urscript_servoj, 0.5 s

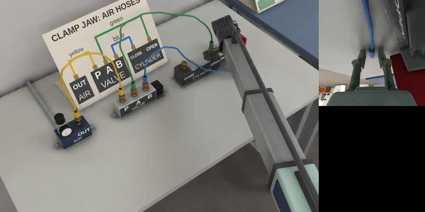R joints 57 87 233 241 -21 -88 94, 494 -819 21, -30 -18 -94, 50 -87 1, 32. Torso joints 660. Base. Camera 275 304 1097, 30 -58 -76, -91 -42 -3
servoj([0.9877, 1.5115, 0.233, 0.241, -0.3592, -1.5310, 1.6484])
rq_move(171)
set_torso([0.660])
set_base([0.000, 0.000, 0.0000])

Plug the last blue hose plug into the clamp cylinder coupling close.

servoj([0.9876, 1.5093, 0.233, 0.241, -0.3609, -1.5316, 1.6487])
rq_move(255)
